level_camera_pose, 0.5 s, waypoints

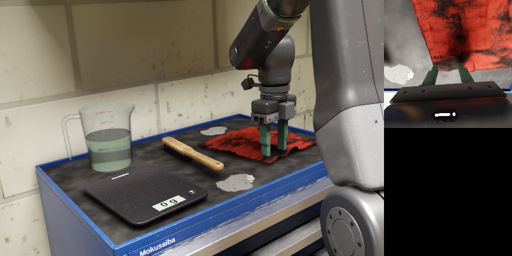R 177 313 856, 0 100 -1, 76 1 65, 50. Camera 343, -2 28 96, 100 6 0
R544578464500600499576501565050

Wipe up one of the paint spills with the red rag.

R545583464500600500576500565050
